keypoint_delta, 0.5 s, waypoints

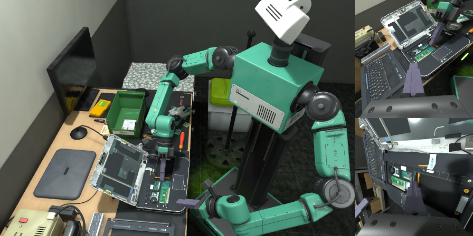R -54 930 633, -7 81 -59, 10 59 80, 0. L 21 859 477, -72 57 40, 58 17 80, 0. Camera 963, 1 68 73, 100 -1 0

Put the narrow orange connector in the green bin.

R502500514499500501499500501 L500500500502501504497499497
